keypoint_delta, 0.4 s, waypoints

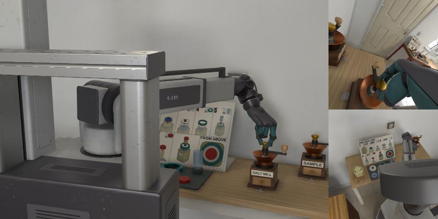R 374 430 1448, 0 100 1, 60 1 -80, 20, tips 14 29 122, 25 63 123, 6 64 122, -8 28 66, -16 30 57. Base. Camera 594, 0 21 98, 100 0 0

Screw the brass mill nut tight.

R500499502507501506489500486t500499500i501500500m500500499r500500501l500500501 B500500500
